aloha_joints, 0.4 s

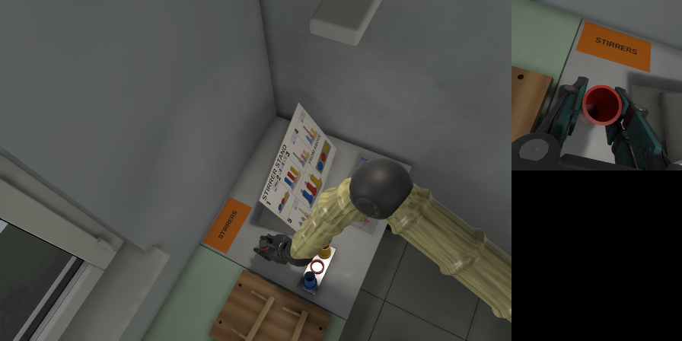R joints 111 11 8 98 11 26 -23, 855 -240 107, 62 0 -78, 0 -100 1, 35. Torso joints 804. Base. Camera 528 32 1467, 33 -34 -88, -86 -49 -13
[1.934, 0.189, 0.146, 1.716, 0.200, 0.456, -0.409, 0.31, 0.804, 0.000, 0.000, 0.000]

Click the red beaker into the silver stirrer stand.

[1.979, 0.229, 0.150, 1.799, 0.192, 0.494, -0.435, 0.22, 0.803, 0.000, 0.000, 0.000]
